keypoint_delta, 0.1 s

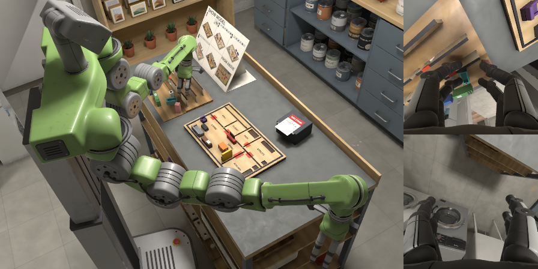R 271 1054 533, 0 100 0, 61 0 79, 126, tips 18 -74 147, 18 74 147, -18 74 147, -18 -74 147. L -209 1248 1478, -17 98 -10, -11 -12 -99, 31, tips 18 23 147, 18 -24 147, -18 -24 146, -18 23 147. Base. Camera 1353, -7 73 68, 100 10 0

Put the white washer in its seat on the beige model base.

R500500500 L458502537511502501480496500t500500500i500500500m500500500r500500500 B500500500
